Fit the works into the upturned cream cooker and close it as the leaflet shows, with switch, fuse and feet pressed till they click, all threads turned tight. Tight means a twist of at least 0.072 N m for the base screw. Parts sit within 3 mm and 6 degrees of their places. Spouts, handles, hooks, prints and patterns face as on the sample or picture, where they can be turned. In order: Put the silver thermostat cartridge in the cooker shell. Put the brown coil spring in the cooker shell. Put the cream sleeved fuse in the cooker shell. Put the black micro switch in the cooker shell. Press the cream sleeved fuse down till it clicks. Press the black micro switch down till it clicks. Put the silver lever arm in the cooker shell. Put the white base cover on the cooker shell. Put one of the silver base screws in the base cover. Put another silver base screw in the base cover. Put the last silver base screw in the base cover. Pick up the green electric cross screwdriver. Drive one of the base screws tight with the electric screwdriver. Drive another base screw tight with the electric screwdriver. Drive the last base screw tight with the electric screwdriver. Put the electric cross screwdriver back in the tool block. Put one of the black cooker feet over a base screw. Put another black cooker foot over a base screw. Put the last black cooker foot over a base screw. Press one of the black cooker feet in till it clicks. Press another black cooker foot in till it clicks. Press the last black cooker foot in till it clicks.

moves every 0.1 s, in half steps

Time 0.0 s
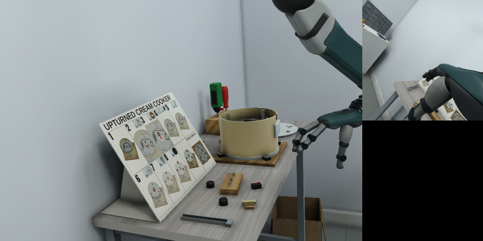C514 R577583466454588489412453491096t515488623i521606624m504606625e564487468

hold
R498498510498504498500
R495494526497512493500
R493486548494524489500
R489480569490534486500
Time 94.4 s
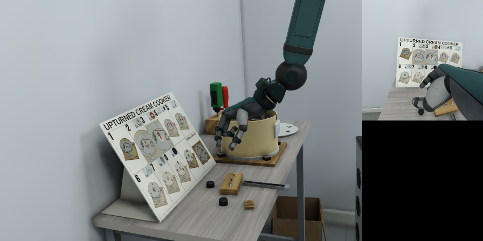C514 R522577480457582463434500575016t515525624i515569625m507543574e596453474

B563502525
B560501523
B555501521
B550501521
B544501519
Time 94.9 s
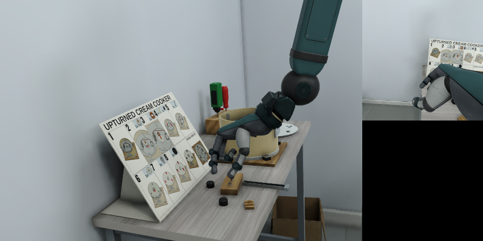C514 R516577438461582459428500569016t515525624i515569625m507543574e590453438

B538501515
R500500502 B531501512
B524501509
B517501506
B510500504
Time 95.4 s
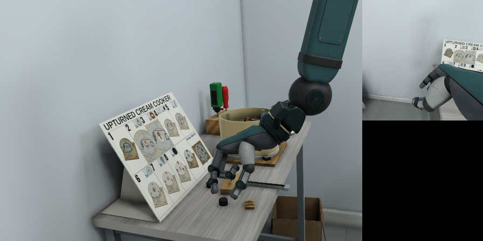C514 R514577417463582458425500566016t515525624i515569625m507543574e589453420

B504500501
B502500496
B504500489
B507500480
R500500498 B510500471
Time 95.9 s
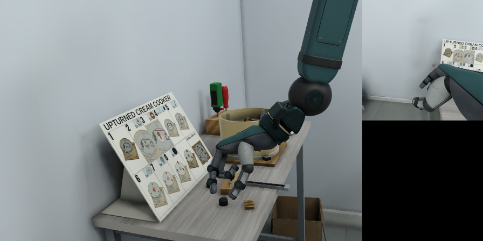C514 R514577418462582458426500568016t515525624i515569625m507543574e588453419

B512500463
B515500455
B517500448
R500500500 B519499442
B520499436
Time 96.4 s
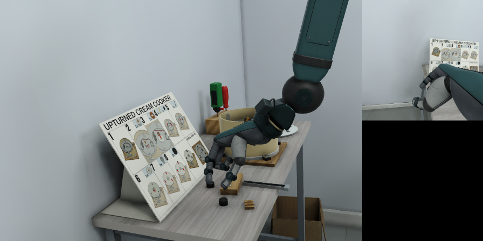C514 R512577432455582466440500580016t515525624i515569625m507543574e585453420

R500500502 B522499431
B524499427
B526498422
B526498418
B527498416
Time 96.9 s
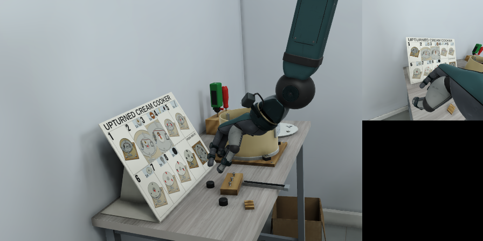C514 R514577454447582480464500593016t515525624i515569625m507543574e582453422

B527498416
B528498414
B528497414
B528497415
B527497419
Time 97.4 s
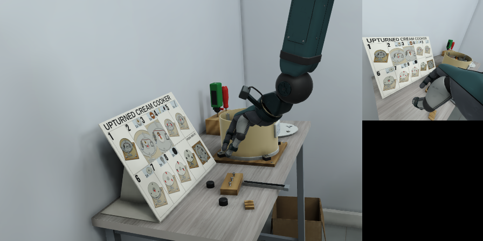C514 R524577477443582497495500600016t515525624i515569625m507543574e578453426

B526498423
B525498426
B523498429
B522498434
B520498441
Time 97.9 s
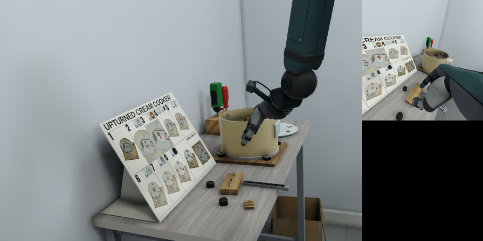C514 R538577494445582513523500597016t515525624i515569625m507543574e576453430

B518498447
B516498453
B514499460
R500500500 B511499468
B509499475
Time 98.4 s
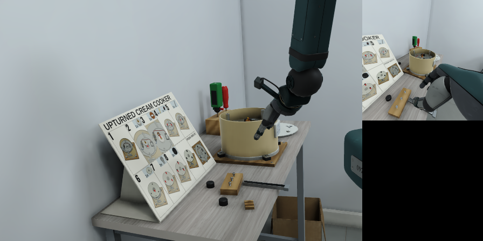C514 R549577502448582522539500592016t515525624i515569625m507543574e575453433

B506499481
R500500500 B503499489
R498500500
hold
hold
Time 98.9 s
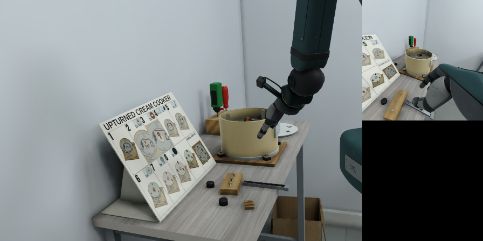C514 R551577504448582524542500591016t515525624i515569625m507543574e575453434

R502514502 B500500500
R503532507500502500500
R506554513502504502500
R509572516502504502500
R510588520502506502500
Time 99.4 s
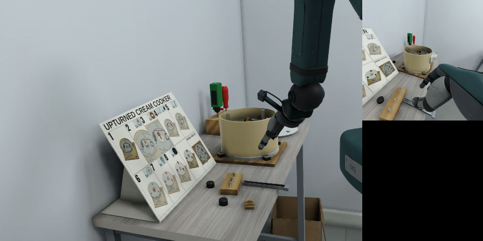C514 R552588507448582525544500590016t515525624i515569625m507543574e574461444

R510594520501506504500
R511588518501506504500
R511576516502506502500
R510556512
R507536507502502500500
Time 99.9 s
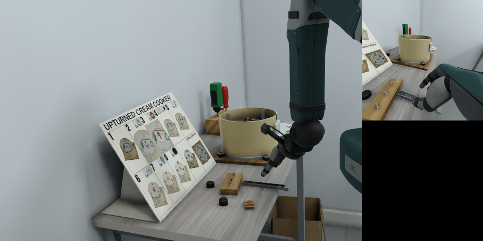C514 R554609511447580528548500588016t515525624i515569625m507543574e573482459

R504516503
hold
R502500500
hold
R500502500
R500510502498498498500
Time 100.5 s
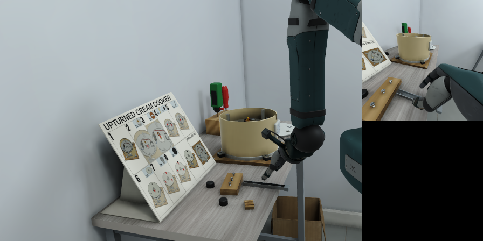C514 R555611512447580529548500588016t515525624i515569625m507543574e573484461

R499520504497496493500
R501526504497496493500
R501528504
R500526502
R500522500
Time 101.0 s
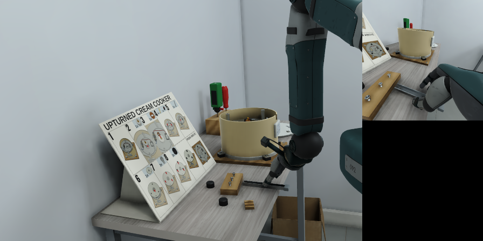C514 R555618513449582526546500589016t515525624i515569625m507543574e572489463

R500514498498500500500
hold
Rt500503500i500496499
Rt500510498i501489497m500500498
R500502500t501516496i502483495m500500497
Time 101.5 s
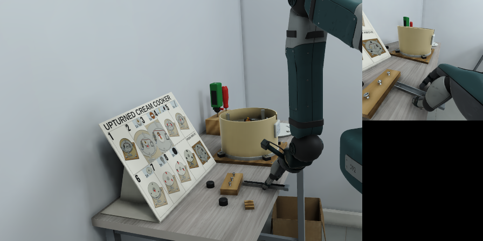C514 R555620513449582526546500589012t517527624i516564624m507543573e572491463

R500492500t500513497i501488497m500500497
R500480500t498492502i498510503m500500502
R500468500t498490502i498512503m500500502
R498464500t499489502i499512502
R496474501502500500500t500496500i500503500m500501501
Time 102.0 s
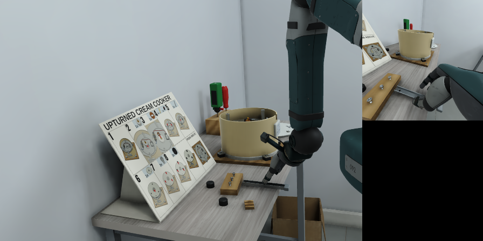C514 R555615513449582526546500589015t515526624i515569626m507543573e573485461

Rt500501500
Ri500497500
Ri500498500
R500502500498498498500
R500506500497496495500
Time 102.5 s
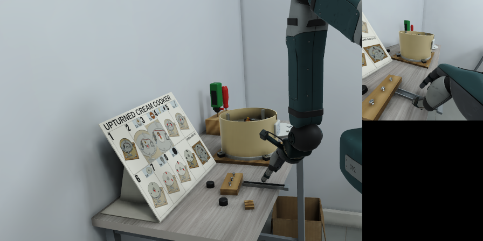C514 R554613513450583525545500589017t515525625i515569626m507544574e573484461

R500514500497494493500
R500522500497494493500
R500526500
R500526500
R500520500
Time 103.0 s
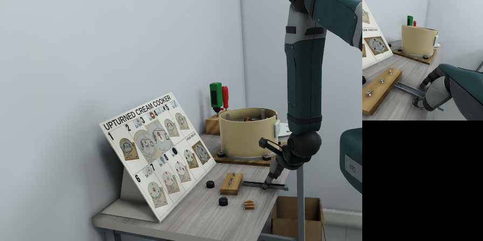C514 R554619513452585522542500591016t515525625i515569626m507544574e572488463

R500510500
hold
hold
Rt499505500i500494500
hold
Ri500493500
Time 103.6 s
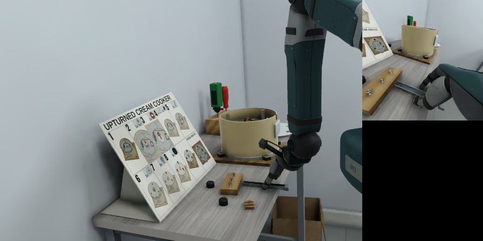C514 R554619513452585523542500591012t516528625i515566626m507544574e572489463

Rt499505500i500493500
Rt499505500
Rt499503500i500495499
Rt500512496i502485495m500500499
R500506498498500500500t501516494i503480493m500500497
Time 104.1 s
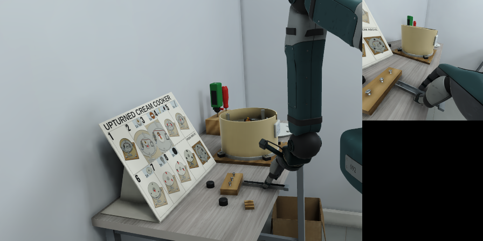C514 R554619513452585523542500591004t516533624i516559626m507544573e572489463

R500504500498498498500t500510497i502488497
R500504500497496495500t500515496i502484495m500500497
R500504500495494493500t501520493i504480492m500500497
R500504500496492491500t500517495i503484494m500500497
R500502500496490489500t500512496i502488496m500500497
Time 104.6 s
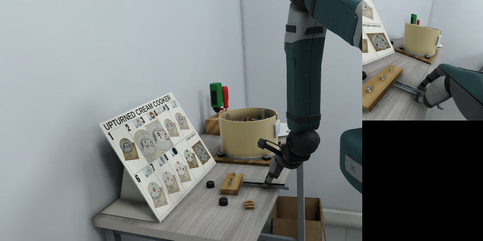C514 R555619513456588518538500593003t517533624i518558626m507544568e572488462

R500502500496490489500t498509498i499491497m500500497
R500502498496490489500t498507498i500493498m500500497
R500502498496492491500t498505498i500495498m500500497
R500504498497494493500t499503499i500497499m500500499
Rt500501500i500499500m500500502
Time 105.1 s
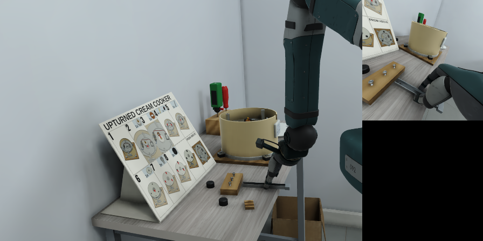C514 R555619513462591513531500595005t517532624i516559626m507544565e572486462

R502504498t500498500i500502500m500500502
Rt500496500i500504500
Rt500492500i500510500m500500502
Rt499491500i499511500m500499503
Rt498492500i499511500m499499505
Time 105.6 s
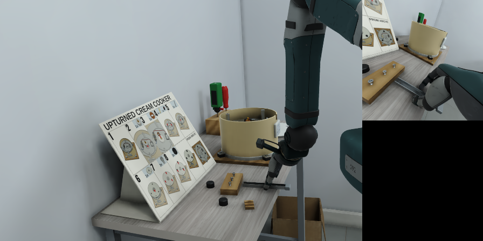C514 R555619513462592513531500595015t517525624i516567625m507543569e572486462

Rt497494500i498508500m499500505
Rm500500502
Rt498504499i500498499m500500502
Rt500517496i502485496m500500499
Rt501528492i503474492m500500497
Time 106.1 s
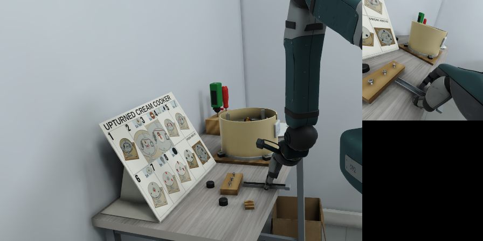C514 R555620513462592512531500595006t516532622i516562623m506543572e572486462

Rt502530490i504473490
Rt502520493i503481493m500500497
Rt501514496i502487496m500500497
R500500500498498498500t500506498i499494498m500500497
R500502500497494495500t499498501i499501501m500500497
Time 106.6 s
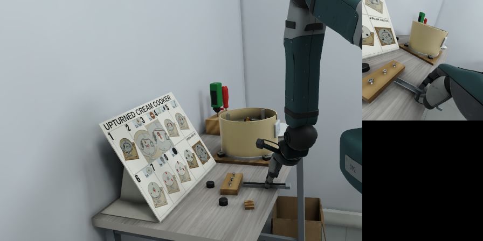C514 R555620513463592511530500596003t516535623i516561624m506543567e572486461

R500502500499494494500t499495501i499504501m500500497
R500502500499494494500m500501498
Rt500498501i500500501m500501501
Rt499495501i500502501m500500503
Rm500500504
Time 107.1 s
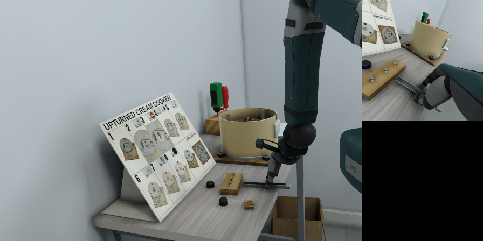C514 R555619513465593510526500596007t516532623i516563625m507544567e572486461

Rt499505499i500495499m500500504
Rt501517495i502484495m500500502
Rt502528489i504474488m500500499
Rt503528488i505474488m500500497
R500500502t502527488
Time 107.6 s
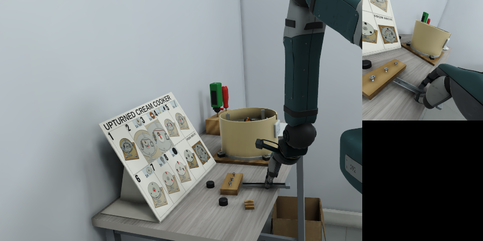C514 R555620512465593509526500596002t516535623i517560624m507544567e572486461

R500496502m500500497
R500486500t502525489i504477489m500500497
R500470500t502517494i503483494
R506456503502502502500t501510497i501490496m500501497
R515446509503508505500
